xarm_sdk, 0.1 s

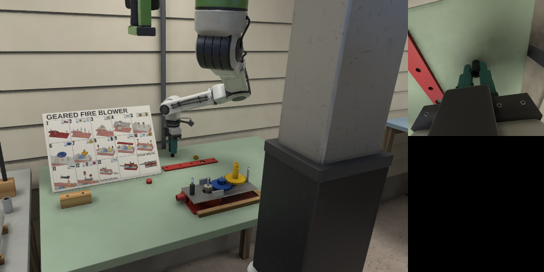R 856 -63 33, 0 0 -100, 100 1 0, 17. Base. Camera -467 438 609, 84 -42 -33, -44 -90 4
arm.set_servo_cartesian([855.5, -63.3, 33.5, 179.9, -0.1, 90.7])
arm.set_gripper_position(151)
base.move(0.0, 0.0, 0.0)

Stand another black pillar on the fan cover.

arm.set_servo_cartesian([854.8, -63.5, 42.1, 179.9, -0.1, 90.7])
arm.set_gripper_position(70)
base.move(0.1, 0.0, 0.0)
